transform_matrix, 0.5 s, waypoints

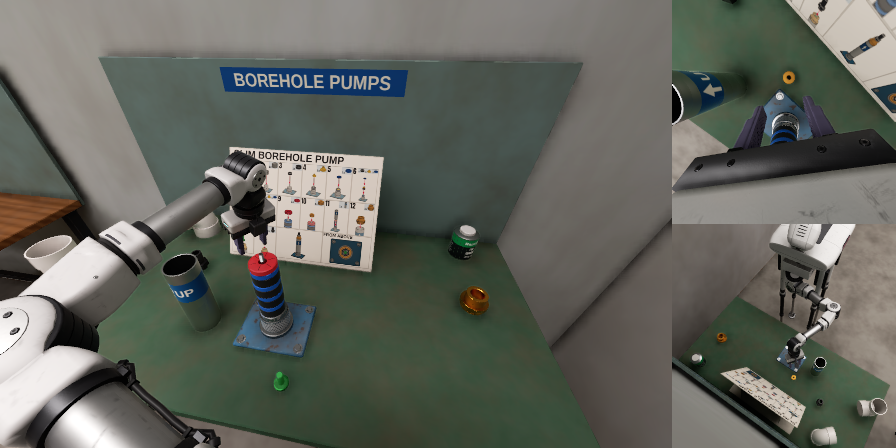R 740 267 217, 16 19 -97, 76 -65 0, 52. Base. Head 5 36. Camera 257 8 647, 81 7 -59, 9 -100 0
matrix: 0.626 0.764 0.157 0.740 0.741 -0.645 0.185 0.267 0.243 0.001 -0.970 0.217; gripper: 0.052
base: 0.000 0.000 0.000
head: 0.088 0.630

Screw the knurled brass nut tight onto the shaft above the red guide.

matrix: 0.704 0.710 0.011 0.772 0.710 -0.705 0.014 0.289 0.018 -0.002 -1.000 0.055
